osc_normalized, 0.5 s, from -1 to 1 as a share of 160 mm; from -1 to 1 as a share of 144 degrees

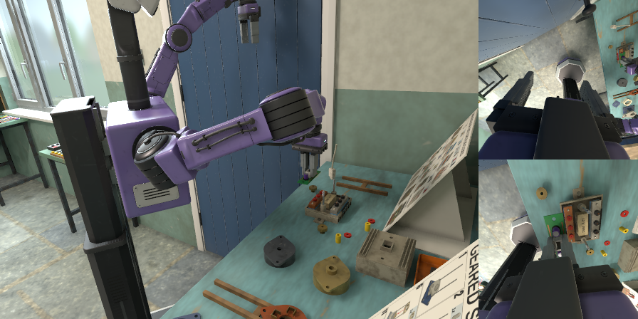R 508 -132 118, 0 0 -100, 57 -82 0, 15. L 508 301 503, 0 0 -100, 0 -100 0, 94. Base. Camera 25 -925 543, 29 88 -37, 94 -34 -8

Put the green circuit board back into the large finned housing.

[0.168, -0.286, -0.025, 0.000, 0.000, 0.000, 1.00, 0.000, 0.000, 0.000, 0.000, 0.000, 0.000, -1.00, 0.000, 0.000, 0.000]
